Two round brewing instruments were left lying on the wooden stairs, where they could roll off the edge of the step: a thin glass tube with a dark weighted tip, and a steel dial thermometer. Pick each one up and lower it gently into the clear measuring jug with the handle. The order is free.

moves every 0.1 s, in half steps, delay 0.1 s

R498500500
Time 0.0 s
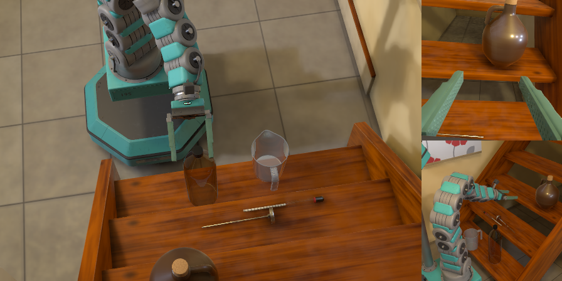C563 R479867421509532406400500491080e442804521

R506510501506500499500
R518526500512500497500
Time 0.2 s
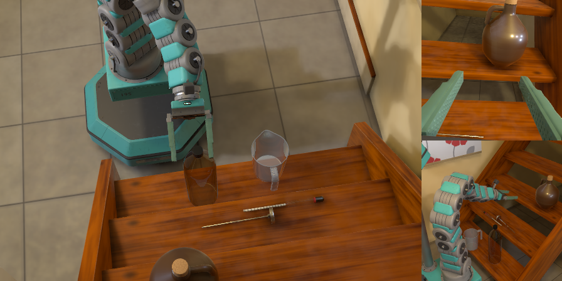C563 R479868421509534406400500491080e443804520

R534548498519498495500
R547568497527496492490
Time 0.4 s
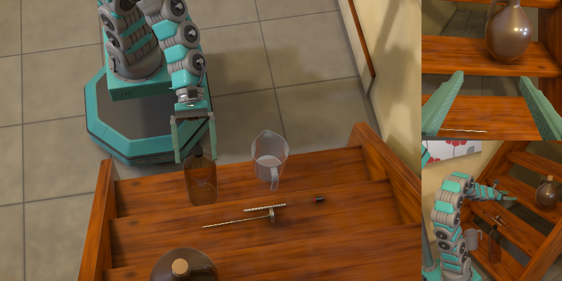C563 R483873421510540409400502490080e446804518

R553578498529498491500e533510449
R557580499529498491489e534514445
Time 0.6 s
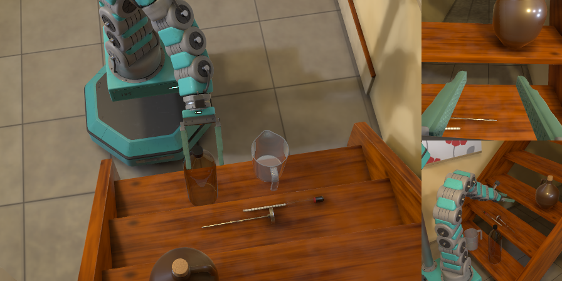C563 R489882421511550414401507491070e450805512

R556580503527496493500e534520446
R556580503523496494489e536526446
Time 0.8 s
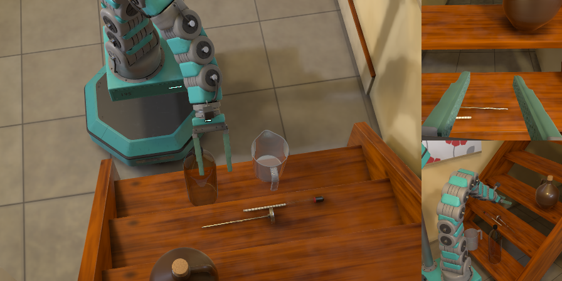C563 R496891421513559420401509491060e454807506

R556576503519496493500e541530449
R557580505515496494490e547536454
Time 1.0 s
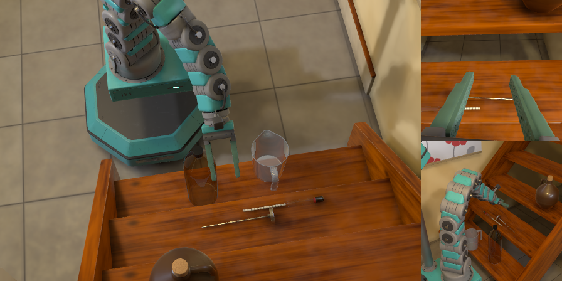C563 R502900421515564425401512491050e459810501

R556578509511496495500e551540457
R554578510508496498493e554544460
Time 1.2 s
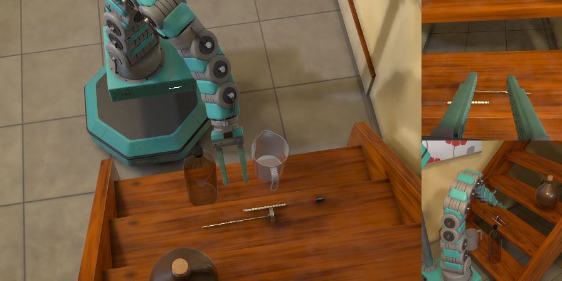C563 R509909422517568428401514490041e465815496

R554576510e558550466
R554576512e560556469
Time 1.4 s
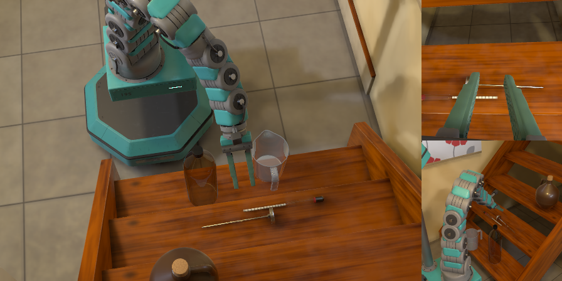C563 R515918423517569429402514489034e472821492

R555574514496498499500e562562475
R553574514492498502500e569568479
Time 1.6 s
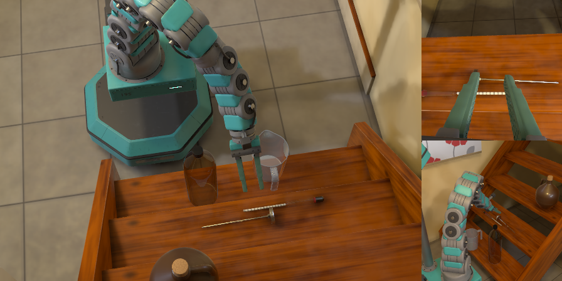C563 R521927424517568429402514489034e479827489

R546562514490498502500
R535548510488498503500
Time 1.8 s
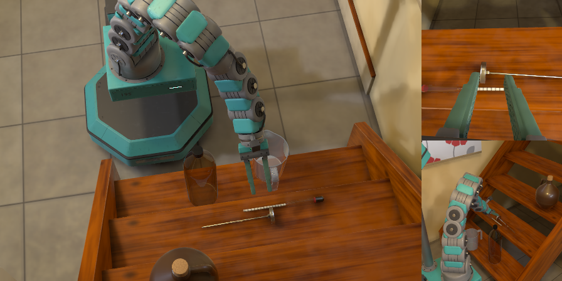C563 R526935426517566427401512488034e487834488

R522528507
hold
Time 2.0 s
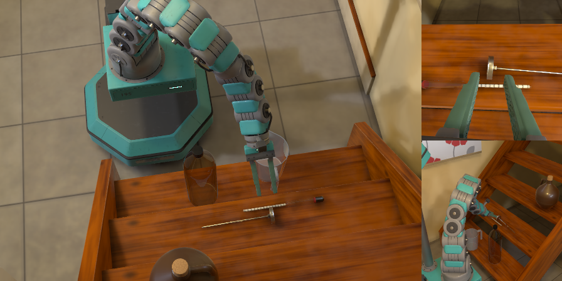C563 R529938427517564425401511487034e491838488

hold
hold
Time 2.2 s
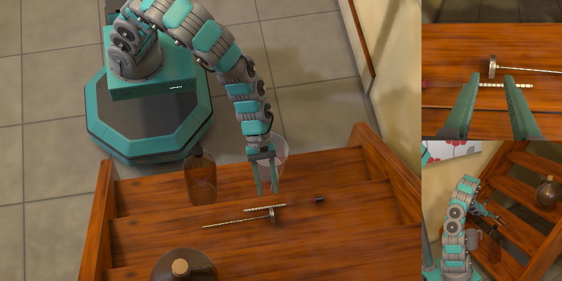C563 R529938427517564425401511487034e491839488

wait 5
R501512487498500500497
R504526472
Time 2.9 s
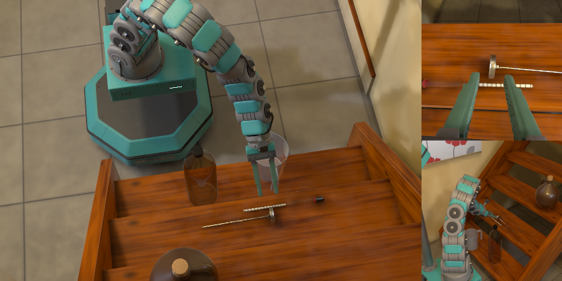C563 R529939426517564425401511487034e492840487

R504532464
R504530464
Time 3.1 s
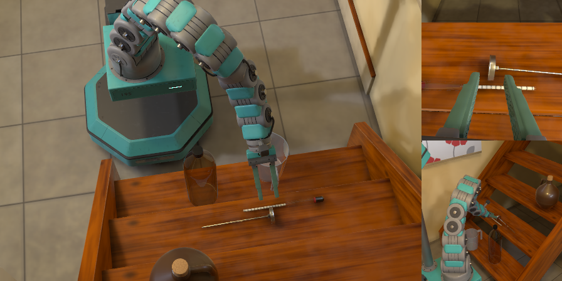C563 R530943423517563425401510487034e494844484

R504528472
R502520483500500500490
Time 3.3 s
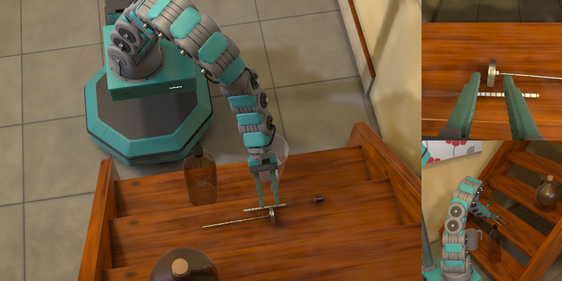C563 R531947419517563425401510487031e495847481

R500506492
hold
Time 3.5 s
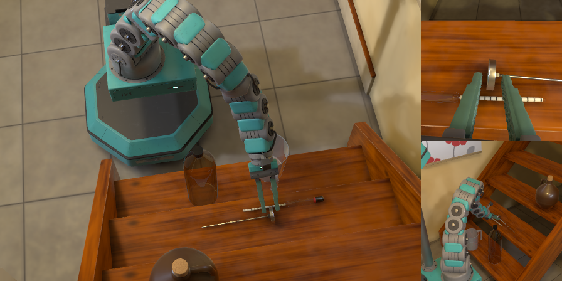C563 R531949417516564425401510487021e496848481

hold
R500498500500500498485
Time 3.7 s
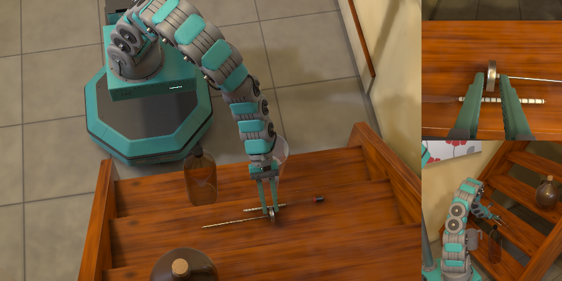C563 R531948417517564425401510487021e496848480

hold
hold
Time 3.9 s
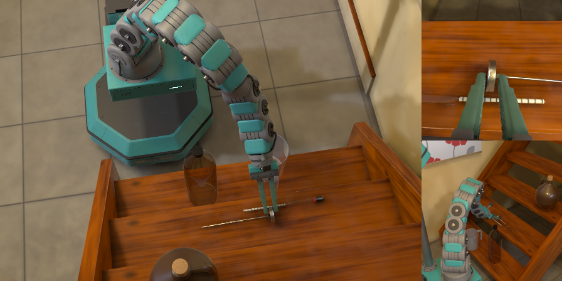C563 R531949417517563425401511487009e496848480

hold
hold
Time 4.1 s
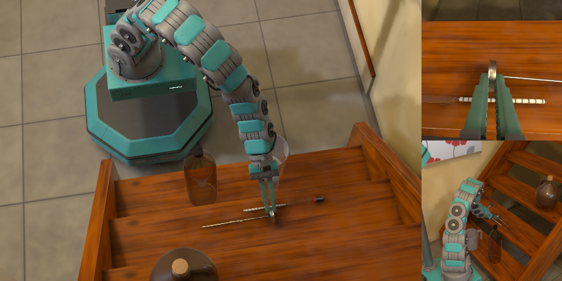C563 R531949417517563425401511487008e496848480

R498498500500500500497
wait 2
R500476500e493486504
R500454500e487466513
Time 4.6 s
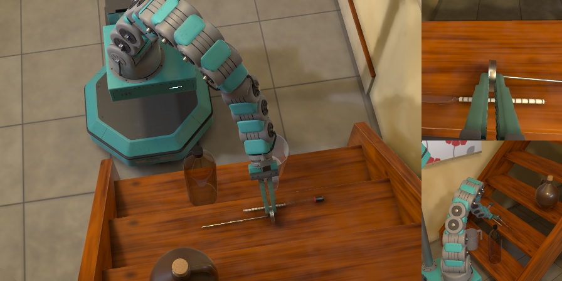C563 R531948417517564425401511487008e495847480

R500444500e488458519
R498450500e492466516
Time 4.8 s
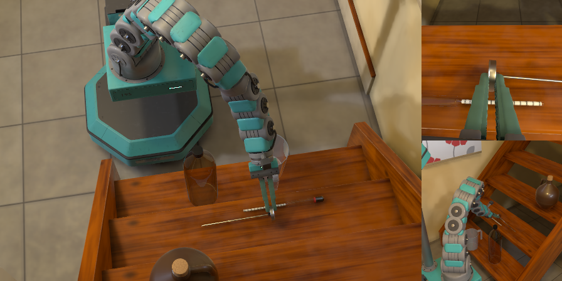C563 R531942417517563424401511487008e493842483

R499472502e496482509
R500490502
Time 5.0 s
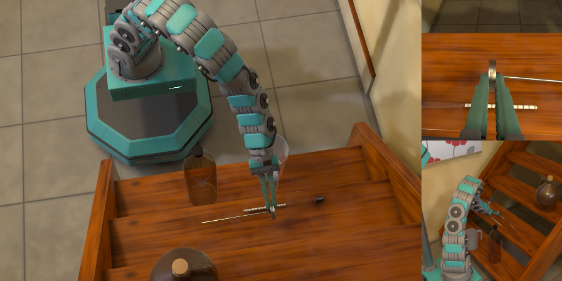C563 R531937417517563425401511487008e492839484

hold
hold
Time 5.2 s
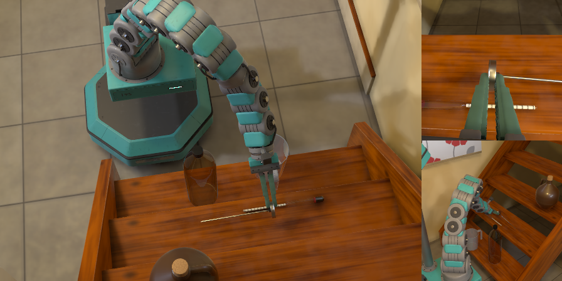C563 R531937417517564425401511487008e492839484

R511486510501504494500
R522476522503510485500
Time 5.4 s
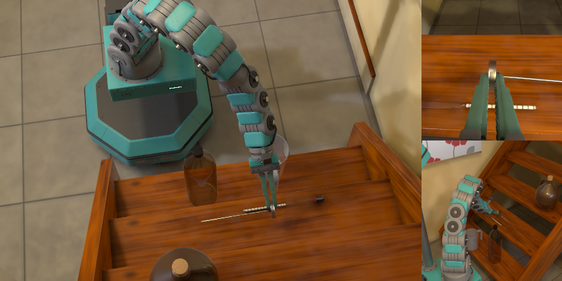C563 R532936418517564425402513488008e492839485

R527466526505514478500
R531458526506518472500
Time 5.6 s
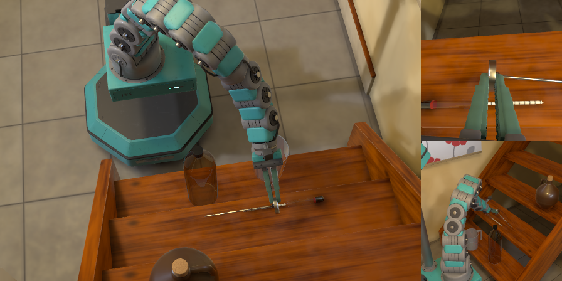C563 R535933421518564425402521494008e491837486

R528456524507520470500
R525460525508520471500e485484506
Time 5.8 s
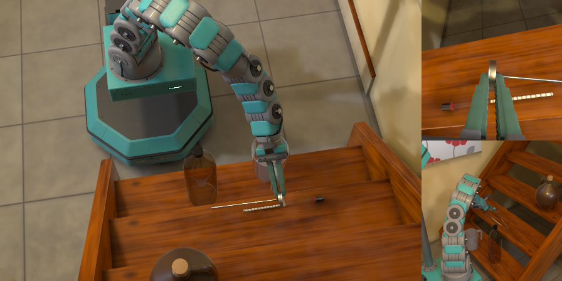C563 R539928424520564426405532502008e490834488

R523462525508522471500e485488506
R521466528508522471500
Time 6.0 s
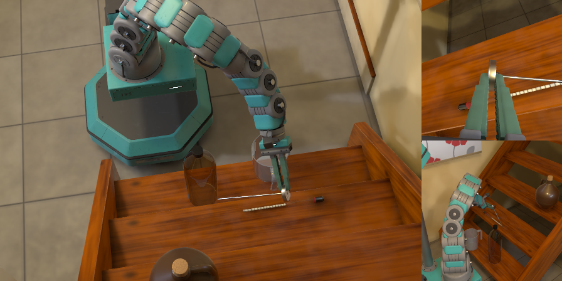C563 R541924426520564426410542512008e488832488

R518470531508522471500
R516474531506522472500
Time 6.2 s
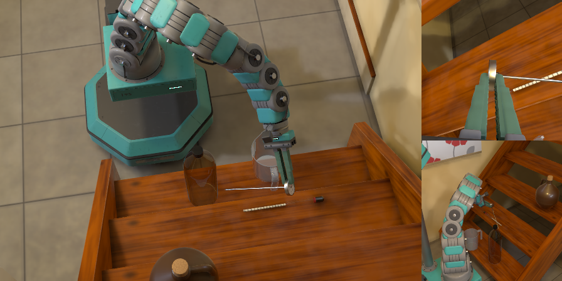C563 R543921430521564426417551521008e486831489

R514478532506522474500
R512482534508522473500
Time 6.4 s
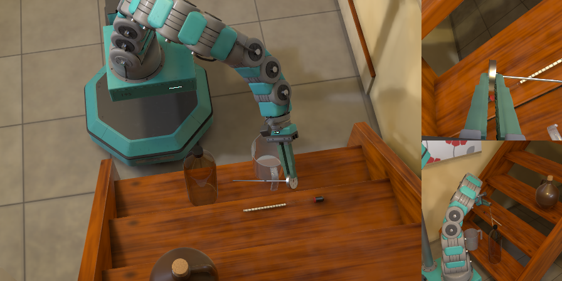C563 R545918433522564426425559529008e486830491

R508486535506524472500e494506508
R506490535506524472500
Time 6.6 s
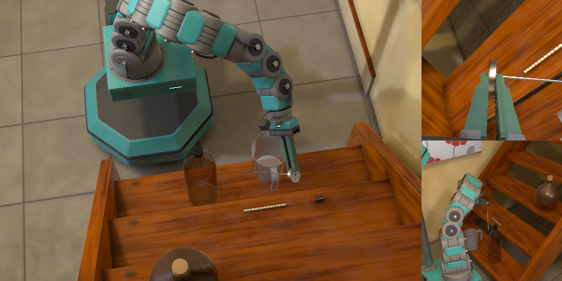C563 R546917437522564426435566538008e485831492

R507496537506524474500
R503502538507524476500
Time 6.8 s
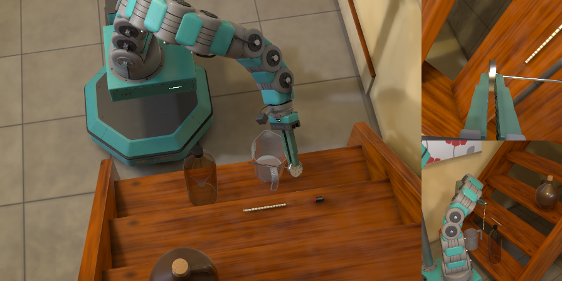C563 R547916441522564426446571545008e485832493

R502506541506524474500
R499510539506526474500
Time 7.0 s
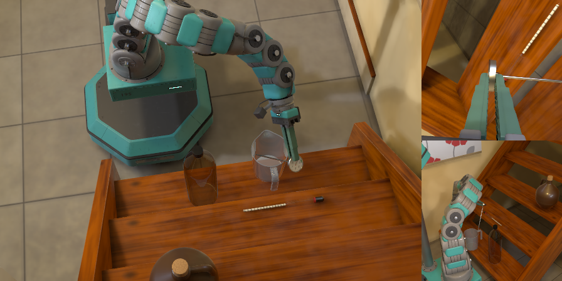C563 R547917446521564426457574552008e485833494

R498512533504522481500e507526504
R498510527503516487500e505522503
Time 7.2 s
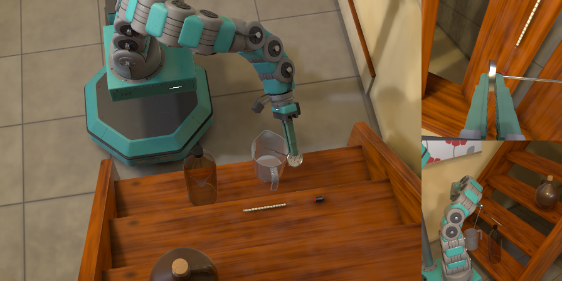C563 R547919450520564425468576556008e486836494

R497504513500508492500e507510504
hold
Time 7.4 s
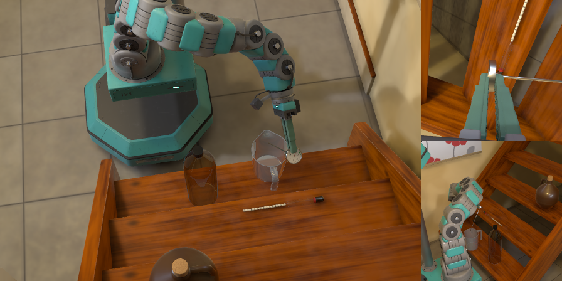C563 R546920452520563425473577558008e486837495

R498498500500500500500
hold
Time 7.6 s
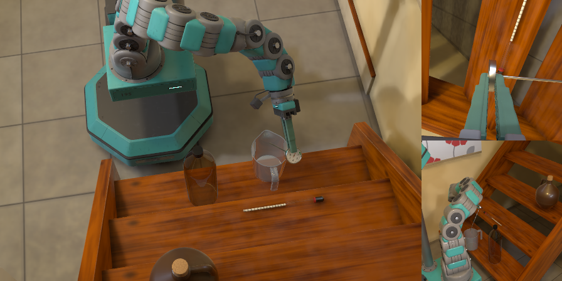C563 R546920452520563425473577558008e486837495

R499500502
R496518507
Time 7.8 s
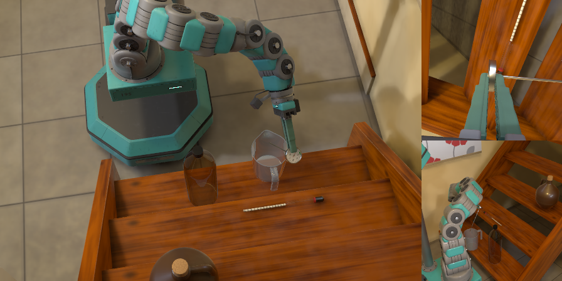C563 R546920452520563425473577558008e486837495

R493538514498502499500
R491560521495502497500
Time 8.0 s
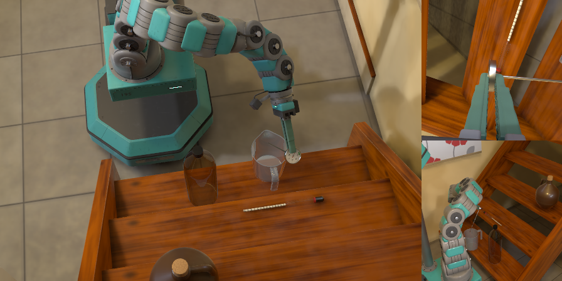C563 R546924453519562424474578557008e488840495

R486576528495502497500e531562501
R486578526495504497500e531570499
